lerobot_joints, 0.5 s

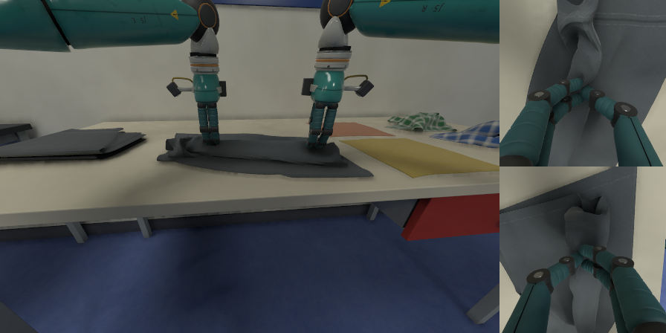R joints 87 49 -52 90 -108 96 62, 574 -153 855, 11 0 -99, -99 12 -11, 0, tips 0 -8 146, 12 4 147, -12 4 147. L joints 94 37 -55 73 -111 96 57, 612 96 851, 10 1 -100, 99 9 10, 0, tips 0 6 145, 12 -7 147, -12 -4 146. Torso joints 412. Base. Head 0 26. Camera 192 0 973, 90 0 -44, 0 -100 0
{"right_j1.pos": 87.5, "right_j2.pos": 49.2, "right_j3.pos": -52.4, "right_j4.pos": 89.7, "right_j5.pos": -107.8, "right_j6.pos": 95.7, "right_j7.pos": 61.7, "right_grip.pos": 0, "right_thumb_x.pos": 0.0, "right_thumb_y.pos": -8.3, "right_thumb_z.pos": 146.2, "right_index_x.pos": 11.5, "right_index_y.pos": 4.0, "right_index_z.pos": 147.2, "right_middle_x.pos": -11.5, "right_middle_y.pos": 4.4, "right_middle_z.pos": 147.3, "left_j1.pos": 93.6, "left_j2.pos": 37.1, "left_j3.pos": -54.6, "left_j4.pos": 73.1, "left_j5.pos": -111.1, "left_j6.pos": 95.6, "left_j7.pos": 56.8, "left_grip.pos": 0, "left_thumb_x.pos": 0.0, "left_thumb_y.pos": 5.8, "left_thumb_z.pos": 145.4, "left_index_x.pos": 11.5, "left_index_y.pos": -7.1, "left_index_z.pos": 146.9, "left_middle_x.pos": -11.5, "left_middle_y.pos": -4.5, "left_middle_z.pos": 146.3, "t1.pos": 412.4, "forward.pos": 0.0, "left.pos": 0.0, "turn_left.pos": 0.0, "pan.pos": 0.0, "tilt.pos": 25.8}

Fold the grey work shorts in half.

{"right_j1.pos": 87.1, "right_j2.pos": 53.0, "right_j3.pos": -51.8, "right_j4.pos": 99.7, "right_j5.pos": -111.9, "right_j6.pos": 94.8, "right_j7.pos": 65.7, "right_grip.pos": 0, "right_thumb_x.pos": 0.0, "right_thumb_y.pos": 21.6, "right_thumb_z.pos": 127.5, "right_index_x.pos": 11.5, "right_index_y.pos": -19.8, "right_index_z.pos": 133.7, "right_middle_x.pos": -11.5, "right_middle_y.pos": -19.4, "right_middle_z.pos": 133.7, "left_j1.pos": 92.9, "left_j2.pos": 40.7, "left_j3.pos": -55.0, "left_j4.pos": 84.0, "left_j5.pos": -116.0, "left_j6.pos": 94.5, "left_j7.pos": 63.4, "left_grip.pos": 0, "left_thumb_x.pos": 0.0, "left_thumb_y.pos": -21.9, "left_thumb_z.pos": 127.5, "left_index_x.pos": 11.5, "left_index_y.pos": 15.8, "left_index_z.pos": 134.0, "left_middle_x.pos": -11.5, "left_middle_y.pos": 16.6, "left_middle_z.pos": 134.7, "t1.pos": 412.4, "forward.pos": 0.0, "left.pos": 0.0, "turn_left.pos": 0.0, "pan.pos": 0.0, "tilt.pos": 25.8}
